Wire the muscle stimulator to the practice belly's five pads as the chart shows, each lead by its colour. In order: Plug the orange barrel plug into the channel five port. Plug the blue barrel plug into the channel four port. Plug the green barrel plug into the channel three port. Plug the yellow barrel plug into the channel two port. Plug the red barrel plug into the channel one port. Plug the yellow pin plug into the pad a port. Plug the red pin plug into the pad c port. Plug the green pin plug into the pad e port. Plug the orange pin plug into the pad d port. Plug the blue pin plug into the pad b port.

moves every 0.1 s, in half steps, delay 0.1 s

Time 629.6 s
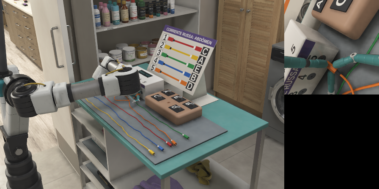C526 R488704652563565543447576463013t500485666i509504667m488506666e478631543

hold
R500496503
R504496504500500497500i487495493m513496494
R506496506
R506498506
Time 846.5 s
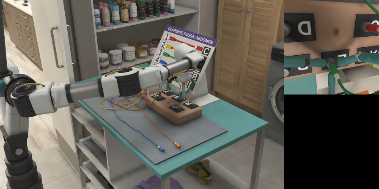C526 R540694621498595531495469595022t500483667i515509667m485509667e478629534

R496496501
R497484503
R497474503
R497474503
hold
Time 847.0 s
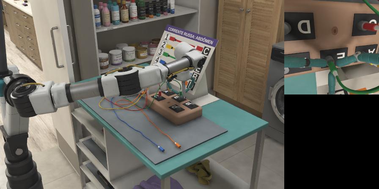C526 R540691621498595531495469595021t500483668i515508667m485509667e478627534

R494494500
hold
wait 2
Rt500505500i496498500m504497500
R496496501
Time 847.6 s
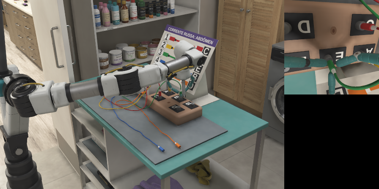C526 R540691621498595531495469595021t500483668i515508667m485509667e478627534

Rt500505500i496498500m504497500
Rt500505500i496498500m504498500
R494498500t500501500i496498500m501500500
Rt500508495i492495495m509495495
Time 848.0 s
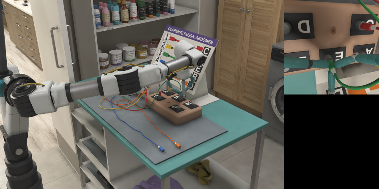C526 R540691621498595531495469595011t500489668i511506668m489506668e478627534

R496504499t500515489i483490488m518490487
R496510499t500521485i477486482m525486482
R497520497
R497530497i478487484m523486484
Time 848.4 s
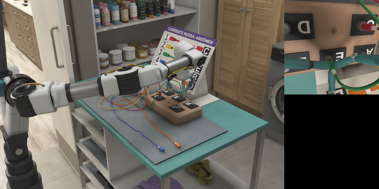C526 R540691621498595531495469595007t500492665i509506666m491506666e478627534

R497532497
Rt500517489
hold
R496516499
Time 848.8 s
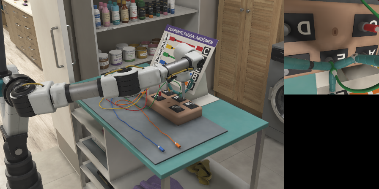C526 R540693621498595532495468595007t500493663i509507665m491507666e478629534

R496506501
R496496501
R496494501
R496494501
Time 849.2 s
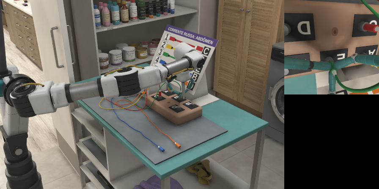C526 R540693621498595531495469595007t500492664i509506666m491507666e478628534

hold
hold
hold
hold
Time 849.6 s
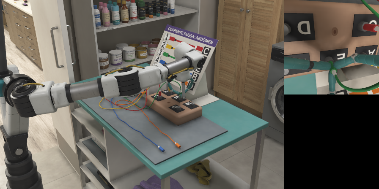C526 R540693621498595531495469595007t500492664i509506666m491506666e478628534

hold
R496494501
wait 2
Rt500515491i480488487m520487486
Rt500505496i491494494m509493493
Rt500492502i504502500m496501500
Rt500488503i509505502m491505501
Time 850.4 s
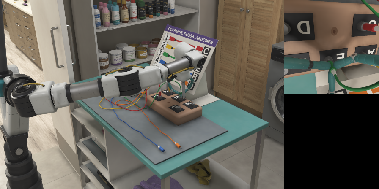C526 R540692621498595531495469595007t500490665i509505666m491505666e478628534

Rt500488503i510507502m490506502
Rt500493501m493504501
Rt500499500i502501500m498501500
Rm501500500
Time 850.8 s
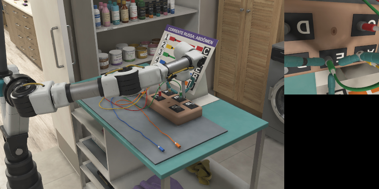C526 R539692621498595531495469595030t500479667i519511668m481511668e478628534

hold
R496494499
R497486497
R496474493
R497464480499500499500
R496456462
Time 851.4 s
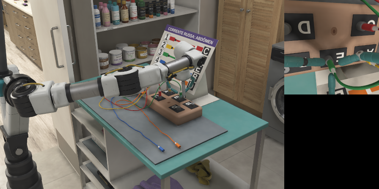C526 R540691621498595531495469595029t500479667i519511667m482511668e478627534

R494460438494496497500
R490472414487492496500
R483492395477486494500
R477508387470484493500
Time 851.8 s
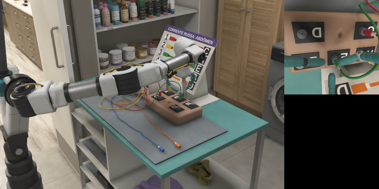C526 R539685612499596528493472596029t500479667i519511667m482511668e478624527

R473522380466480492500e490478436
R472528376465480490500e490484434
R472530376465478490500e489486435
R472532376463480492500
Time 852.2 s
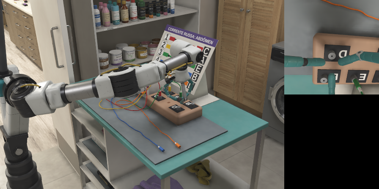C526 R536689589503600509481491598029t500479667i519511667m482511668e476619512

R472532376463480492500
R470532374463480492500
R470532374463478492500
R470532377463478492500
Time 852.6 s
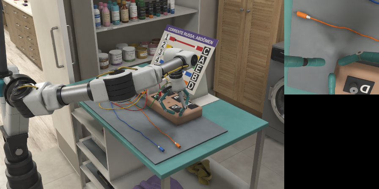C526 R533694569507599492471510595029t500479667i519511667m482511668e474618503

R472534384465480490500
R475534393466482492500
R476534405470484493500
R482532422475486494500e486510463
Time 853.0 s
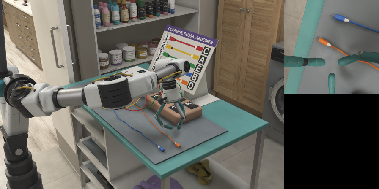C526 R529700548515595474461530587029t500479667i519511667m482511668e470619492

R484528442482490496500e492506477
R490518462489494497500
R493508479493498499500
hold
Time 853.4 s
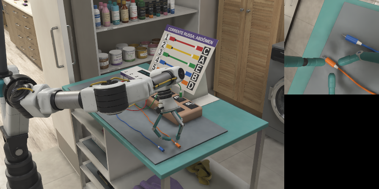C526 R527705536520591464456541580029t500479667i519511667m482511668e468620487

hold
hold
hold
hold
hold
